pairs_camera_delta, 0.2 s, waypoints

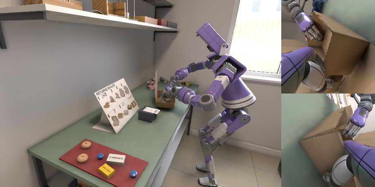R 240 25 1680, -59 73 35, -16 31 -94, 3, tips 13 38 123, 16 56 124, 4 57 124, -12 58 121. L 188 79 1455, -67 66 34, -15 33 -93, 0, tips 16 -38 124, 22 -54 126, 5 -53 125, -12 -52 119. Base. Camera 1410, 2 -94 -34

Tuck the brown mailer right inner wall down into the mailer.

R: position x=+3 y=+10 z=+6 rotation rx=+1.1 ry=-0.1 rz=+0.3 grip=-3 thumb thumb_x=+7 thumb_y=+33 thumb_z=-17 index index_x=+3 index_y=-18 index_z=-8 middle middle_x=+0 middle_y=-9 middle_z=-4 ring ring_x=-1 ring_y=-2 ring_z=-1 | L: position x=-1 y=+0 z=+1 rotation rx=+0.0 ry=+0.1 rz=+0.0 grip=+3 thumb thumb_x=+0 thumb_y=+1 thumb_z=+0 index index_x=+0 index_y=-2 index_z=+0 middle middle_x=+0 middle_y=-3 middle_z=+0 ring ring_x=+0 ring_y=-2 ring_z=+0 | base forward=+0 left=+0 turn_left=+0.0
